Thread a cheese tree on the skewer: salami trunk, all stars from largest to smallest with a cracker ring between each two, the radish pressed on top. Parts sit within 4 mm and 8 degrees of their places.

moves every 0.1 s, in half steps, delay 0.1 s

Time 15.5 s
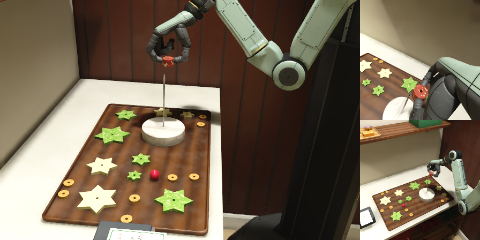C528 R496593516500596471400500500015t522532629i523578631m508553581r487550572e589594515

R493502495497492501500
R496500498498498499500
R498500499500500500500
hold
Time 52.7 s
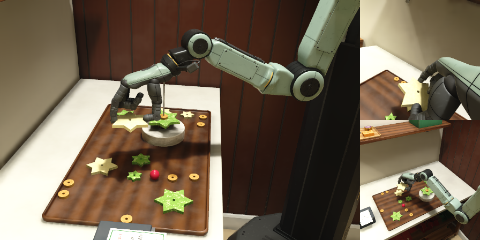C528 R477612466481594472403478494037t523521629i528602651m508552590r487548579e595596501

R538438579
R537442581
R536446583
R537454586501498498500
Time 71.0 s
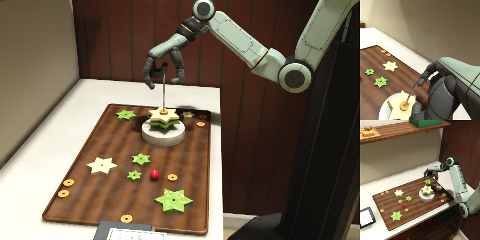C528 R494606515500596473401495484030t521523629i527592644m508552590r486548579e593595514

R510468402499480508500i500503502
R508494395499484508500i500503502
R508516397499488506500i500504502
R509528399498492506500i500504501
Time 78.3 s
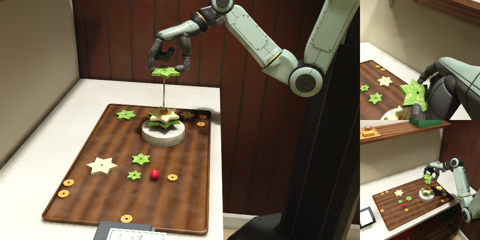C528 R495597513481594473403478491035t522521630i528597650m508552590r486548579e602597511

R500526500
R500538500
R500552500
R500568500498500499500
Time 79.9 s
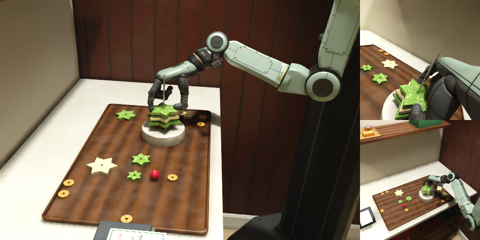C528 R495628513481594472403478491036t522521630i528600651m508552590r486548579e614599507

Rt500499500i500511499
Ri500504500
Ri499500500
hold
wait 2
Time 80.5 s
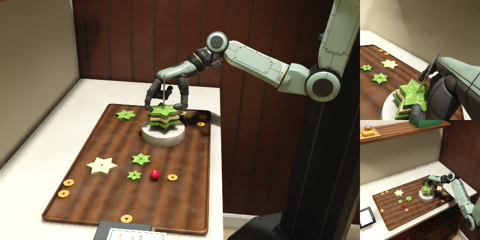C528 R495628513481594472403478491042t522520630i527611650m508552590r486548579e614599507

R502496501
R504490500
R504480500
R502474501
R500480500
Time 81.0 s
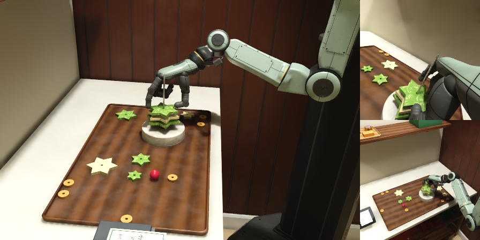C528 R496625513481594472403478492042t522520630i527611650m508552590r486548579e614599507

hold
hold
hold
R499480513500502500500t500504499i492493500
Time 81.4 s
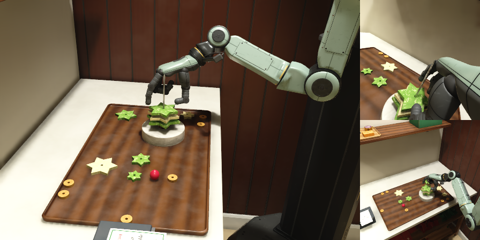C528 R496623513481594472403478491042t522520630i527611650m508552590r486548579e613599507

R497454523501504498500t500506499i492490499
R495428526502504496500i494488493
R494410519502504496500t500502500i499489488
R497408488502506494500i502491484
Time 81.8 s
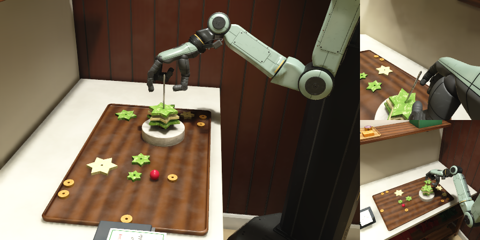C528 R495612517482594473402479494030t522526629i520598646m508552590r486548579e609598509

R499418452503506493500i502491487
R500448419503504493500t499495503i502491493
R500480400503502493500t500501500i500498502m500500499r500500499
R498508394505502493500t500497500i500499500m499500500r500500501
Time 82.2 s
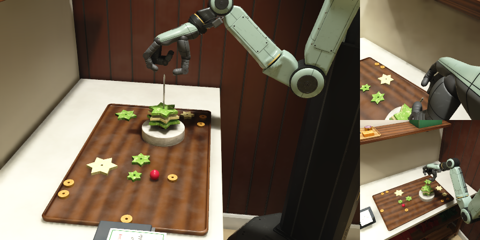C528 R495597505485596476401484498026t521523630i522586631m508552590r486548579e602597509

R494524397504502495500t501502498i501498499
R490534398502502494500t500502499i500500497r500500501
R486540400504500495500t500503499i500499499
R483546403504500495500t500503499i500496499m501500500r500500499
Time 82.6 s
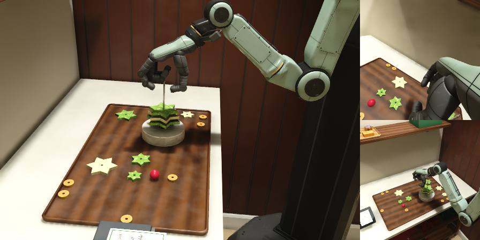C528 R494603483490597480401489499024t522526629i522585630m507552590r486548580e602597504

R481548407503502497500t501508498i502490497m501500497r500500497
R479548408503502497500t500502500i500500501m501500500r500500499
R477550407503500497500t500500501i499503501m500500501r500500501
R476552409503500497500
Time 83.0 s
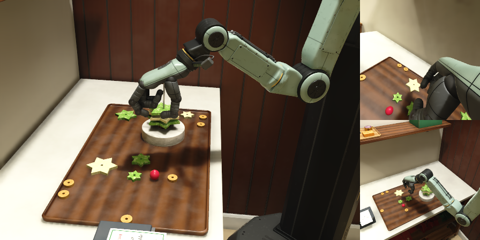C528 R489614462493598484400493500017t522530628i523581630m508552589r486548578e599597500

R474552408503502497500
R474552408503502497500
R475554411503502497500
R477556412502502496500
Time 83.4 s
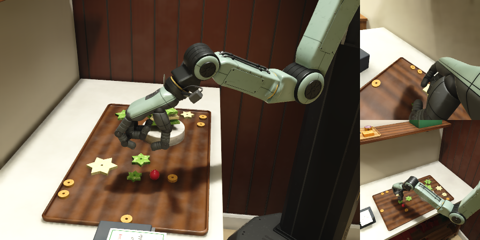C528 R484625442496599488400496501020t522529629i523584630m508552590r486548580e592594492

R479558412502502496500
R480562415503502497500
R482564420503504497500
R488562432501504498500
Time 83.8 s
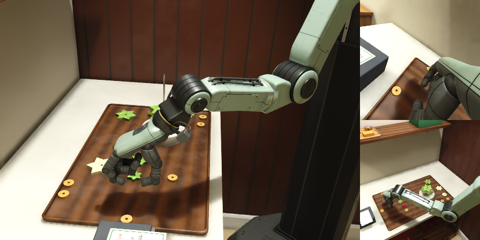C528 R480639423499600491400499502020t522529629i523584630m508552590r486548580e583590482

R493554447501502498500
R494538469500502500500
R496520485
R500508496
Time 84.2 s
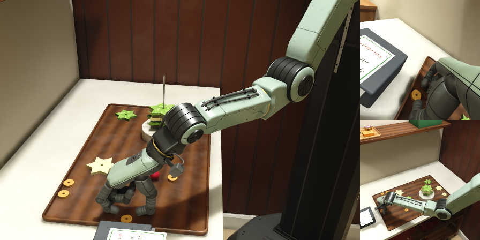C528 R478649412499600492400500504020t522529629i523584630m508552590r486548580e577584473

R500502500
hold
hold
R498512504
R496522505
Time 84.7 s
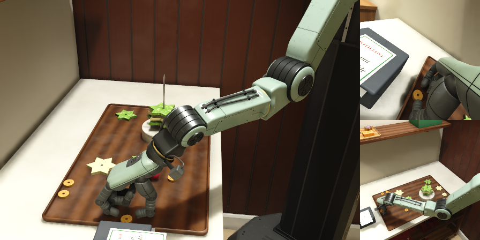C528 R478649412499600491400500504020t522529629i523584630m508552590r486548580e577584473

R497522503
R500516500
R500508500
hold
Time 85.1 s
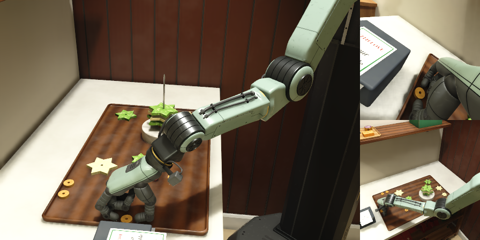C528 R478654413499600491400500504020t522529629i523584630m508552590r486548580e576584473

R500504500501500498500
hold
Ri500501501
Rt500502500i500499501
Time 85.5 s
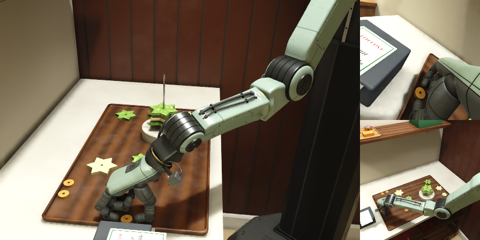C528 R478654413500600491400500504020t522529628i523583630m508552590r486548580e576584472

Rt500505500i500496501
R501506498
Ri500495500
Rt500502500i500495500
hold
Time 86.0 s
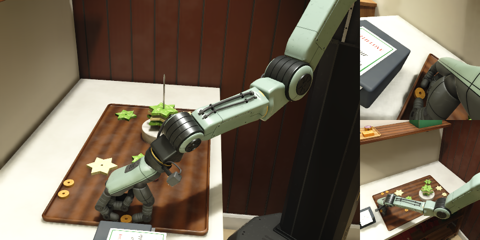C528 R477654413499600491400500505013t522534629i523580630m508552590r486548580e576584472

Rt500502500i500496500
R503506499t500502500i500496500
R502506501t500498500i500500501
Rt501499500i500499500m500500498r500500498
R502504501m500500497r500500497
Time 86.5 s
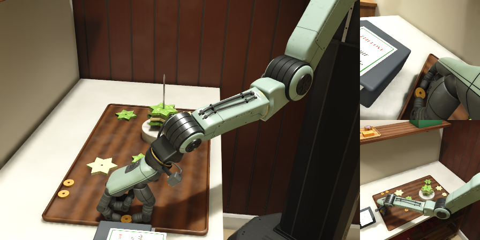C528 R478654413499600491400500504011t522534628i523577630m508552590r486548580e576584472

R502494501t500501500m500500497
R503478503m500500497r500501498
R503452512i500499500
R506436527t500501500r500500499
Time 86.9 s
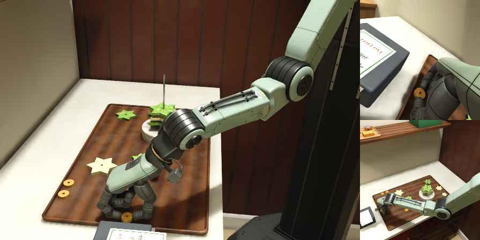C528 R478650413500600492400500504011t522534628i523576630m508553586r486549576e576584473

R509430550r500500499
R512430568i500498500
R514436583500498500500
R515442587t500502499
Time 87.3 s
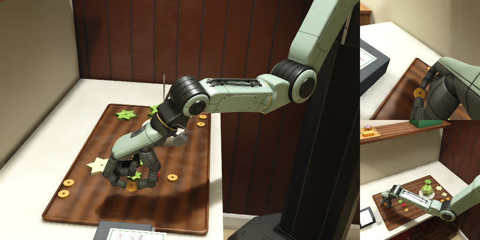C528 R480633428499600491400499504010t522535629i523576631m508552585r486549575e583590482

R516448590501496498500
R515450591501496498500
R512450592501496498500
R512450594501496498500
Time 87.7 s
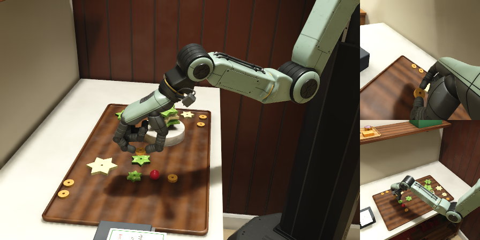C528 R484622447499600491400500501009t522535628i523576631m508552585r486549575e588593491

R513452595501496498500
R513454595501496498500
R512454594501496498500
R510452594500496500500
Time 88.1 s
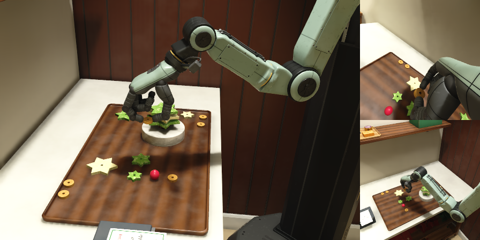C528 R486613465500600490400500498009t522535628i523576631m508552585r486549575e590595496

R512452594500496500500
R513454595501496498500
R513456597501496498500
R513458597503496499500
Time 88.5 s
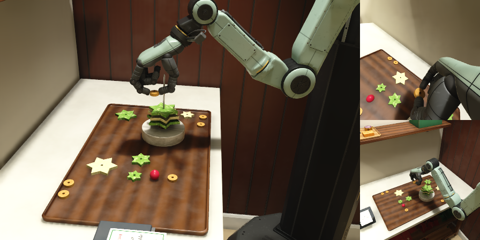C528 R489602486500599490400500495009t522535628i523576631m508552585r486549575e590595502

R514464600503496499500
R516472599503496499500
R516482590
R514494574501498498500
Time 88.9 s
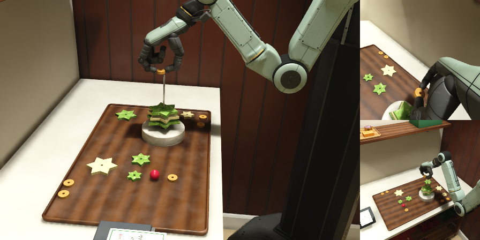C528 R492595507500600491400499492009t522535628i523576631m508552585r486549575e587594509

R510500548
R505502524
R500502509
hold
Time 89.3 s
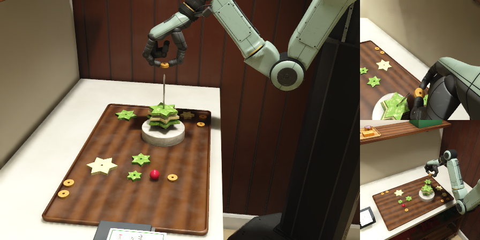C528 R494595516501600491400500492009t522535628i523576631m508552585r486549575e587594513

hold
hold
R501500494
R502502486
R502506481
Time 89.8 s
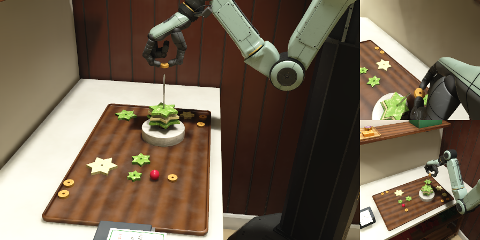C528 R494595516501600491400500492009t522535628i523576631m508552585r486549575e587594512

R501508483
R499510487
R500514491
R499516497
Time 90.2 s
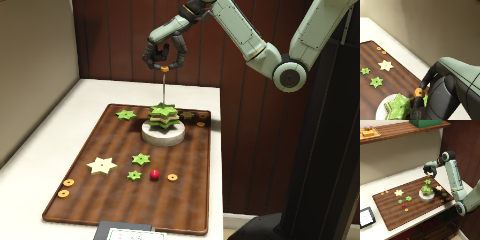C528 R494597512501600491400500492009t522535628i523576631m508552585r486549575e589594511

R500520500
R500522500
R502526501
R501534503491500500500
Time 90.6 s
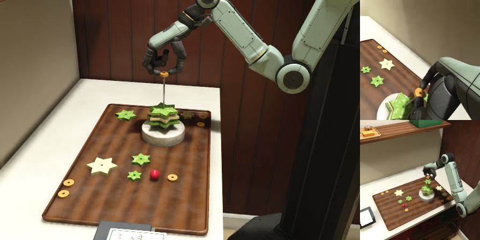C528 R494601512501600491400501492009t522536628i523576631m508552585r486549575e591595511

R499542502483500499500
R500554504478500499500
R500564504477500499500
R499574502483500499500t500501500i500498499
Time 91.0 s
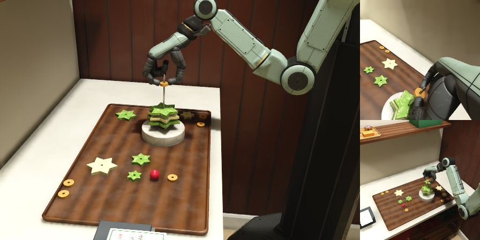C528 R494610512502598481400500491009t522536628i523576631m508552585r486549575e596596511

R500576500
R503560499t500501500
R501538498
R500520500
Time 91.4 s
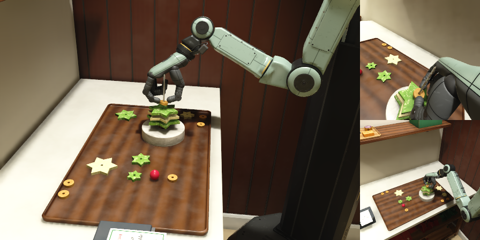C528 R494625512503596473400500491008t522536628i524575630m508552585r486549575e601597511

R500506500
hold
hold
Ri500499500
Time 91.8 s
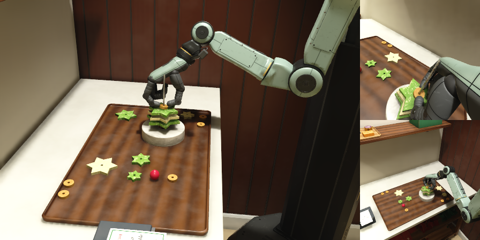C528 R494628512502596473400500491008t522536628i524575630m508552585r486549575e602597510

R500498500i500499500
R500496500t500499500i500501500
R500492500
R500480500t500498500i500502500
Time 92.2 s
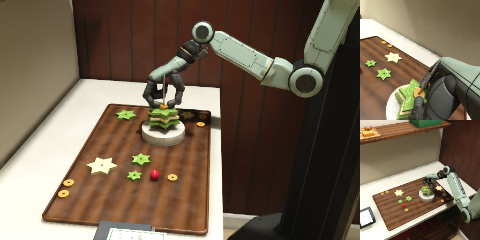C528 R494627512503596473400500491009t522536628i524575631m508552585r486549575e602597510

R500470504t500498500i500502500
R499466513t500495500i499506500m500500502r500500502
R499468517t500492501i499509500m500500503r500499503
R498478514t500490501i499511500m500500503
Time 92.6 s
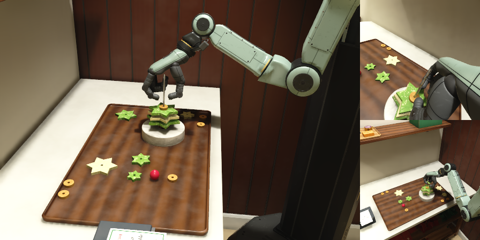C528 R494621514502596473400500491015t522532628i523580630m508552586r486549576e600597511

R498488510t500492501i499508500m500500502r500500502
Rm500500502
Rt500499500r500500501
hold
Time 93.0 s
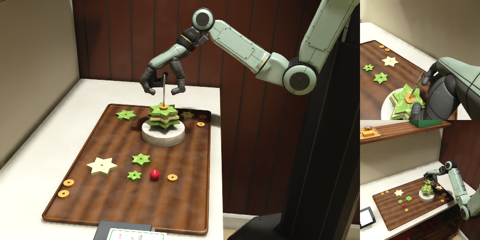C528 R494618515502596473400500491029t522522629i522590631m508552589r486549579e598596512

hold
Ri504495503
hold
Ri503495503
Ri502495502
Ri502495502
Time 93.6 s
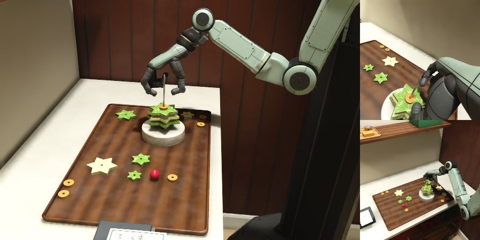C528 R494619515502596473400500491026t522523629i526584634m508552590r486548579e598596512

Ri501495502
Ri500498502
Ri500500502
Ri500502503
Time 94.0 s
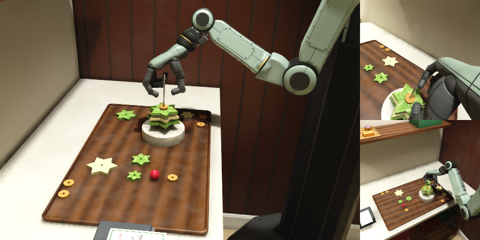C528 R494619515502596473400500491025t522523629i527582639m508552590r486548579e598596512

Ri500502503
Ri500503502
Ri500503502
R501496503i500503502
R499484517499504502500i500503502
R493468532501510503500i500503502
R474448539500516504500i500503502
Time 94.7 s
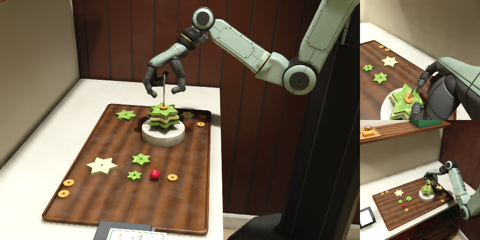C528 R494617517502596473400500493027t522523629i527585642m508552590r486548579e597596513

R451438538499520506500i500503502
R428446515500524509500i500503502
R414464487502526512500i500503502
R415490459502528512500i500503502
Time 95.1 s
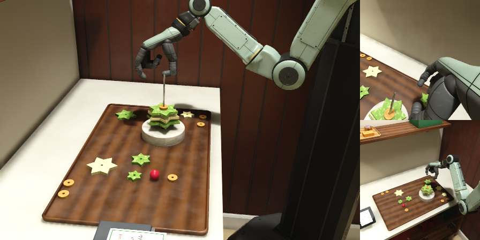C528 R481605523491596474401494510029t522523629i527590645m508552590r486548579e587593515

R426514440502530510500i500503502
R441538424504528511500i500503502
R454552419504526511500i500504502
R467560416505524509500i500504501
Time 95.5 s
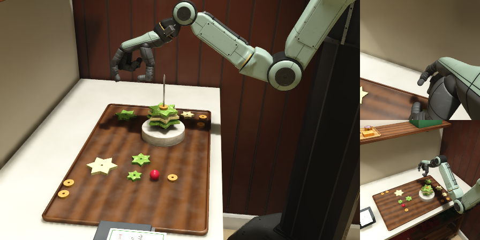C528 R466607512481596478405488528031t522523629i527594647m508552590r486548579e585593510

R474562415503524508500i500505501
R478566414503522508500i500505501
R483568414504520506500
R487568414502518505500i500503501
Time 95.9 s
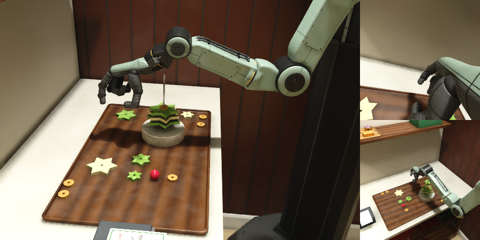C528 R459622493472595485413482546034t522523629i527601649m508552590r486548579e586593500

R491568415502516505500
R493568416503514503500
R494566419503512503500
R496560429503510503500
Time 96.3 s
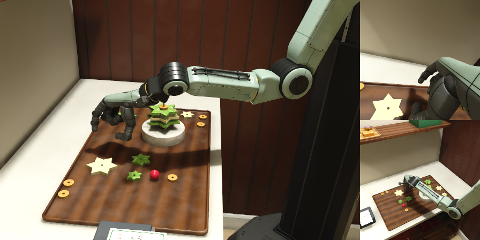C528 R457635477469594490419479555035t522523629i527603650m508552590r486548579e584592494

R501550442501508503500
R501532463
R502516481
R501504494500500500500
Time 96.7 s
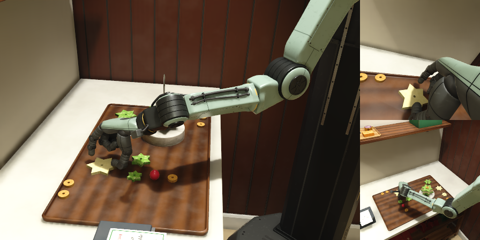C528 R456646464466594494423476559035t522523629i527603650m508552590r486548579e580590488

R500502500
R500500500
hold
hold
hold
